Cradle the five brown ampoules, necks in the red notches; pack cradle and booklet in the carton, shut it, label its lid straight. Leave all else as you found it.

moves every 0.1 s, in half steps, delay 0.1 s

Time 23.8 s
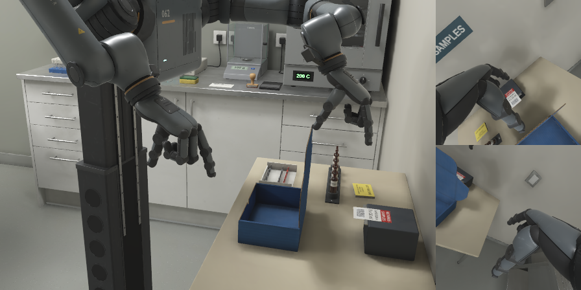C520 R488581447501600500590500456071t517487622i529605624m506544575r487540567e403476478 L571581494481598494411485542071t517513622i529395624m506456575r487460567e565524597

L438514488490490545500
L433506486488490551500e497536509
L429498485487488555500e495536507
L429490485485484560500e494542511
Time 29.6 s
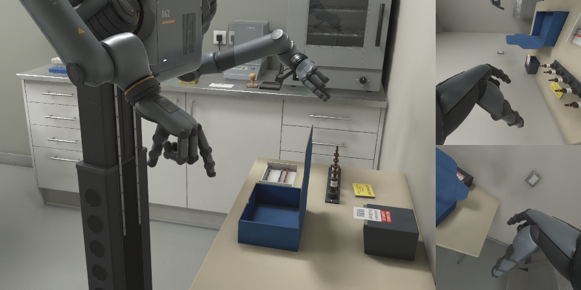C520 R488581447501600500590500456071t517487622i529605624m506544575r487540567e403476478 L589590607572559464525525593055t517504624i528409625m506456575r487460567e477578664

L499620502t500490500i499511500
L499620502t500490500i499511500
L498612499502498501500t500490500i499511500
L498586499t500491500i500506500
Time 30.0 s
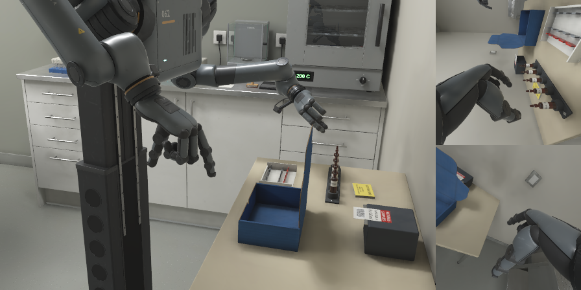C520 R488581447501600500590500456071t517487622i529605624m506544575r487540567e403476478 L589619607572559464525525593035t517491624i526423625m506456575r487460567e476584655

L499556502502500501500t500492500i500506500
L500526500t500492500
L500508500t500499500
Lt500491498i499512497m500500499r500500498
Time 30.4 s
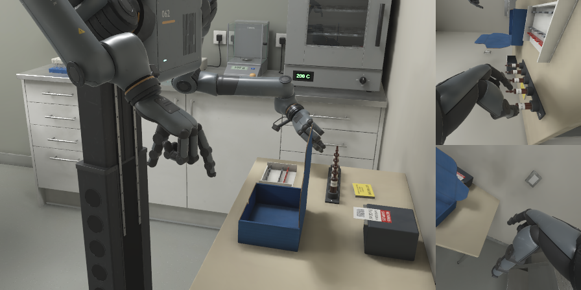C520 R488581447501600500590500456071t517487622i529605624m506544575r487540567e403476478 L589630607572559465525525594022t517481624i526430625m506456575r487460567e477585653

Lt500498500i500501500m500500501r500500499
Lt500494499i500504499m500501500
Lt500499500i501494501m500500501r500500501
L511506500
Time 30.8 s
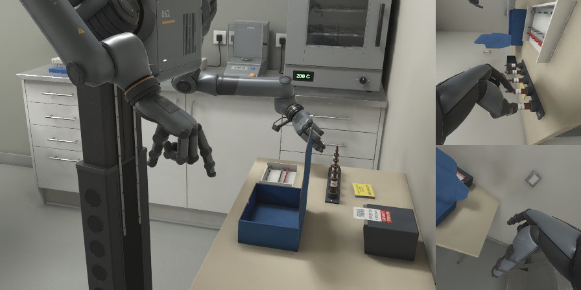C520 R488581447501600500590500456071t517487622i529605624m506544575r487540567e403476478 L589630607572560465525525594016t517478624i525434625m506456575r487460566e477585653

L527520495
L539532491
L542534490500498500500
L535530491
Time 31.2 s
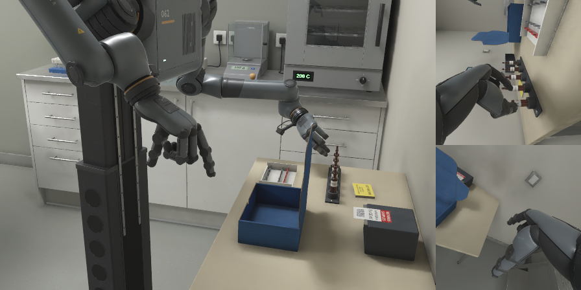C520 R488581447501600500590500456071t517487622i529605624m506544575r487540567e403476478 L595635606572559465525525594016t517476623i526431625m506456575r487460567e485588651

L525524494
L516514497
L507504498
hold
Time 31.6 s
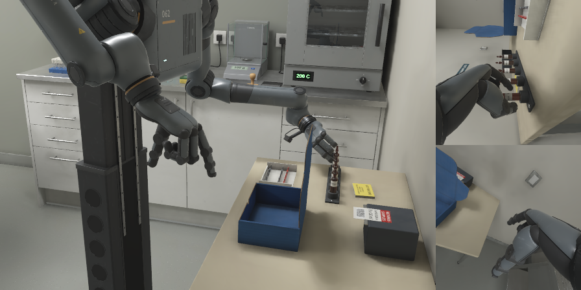C520 R488581447501600500590500456071t517487622i529605624m506544575r487540567e403476478 L600639604573559465524525594016t517476623i526431625m506456575r487460567e489589649

hold
Lt500496500i500504500
hold
Lt500496500i500504500
Lt500497500i500505500
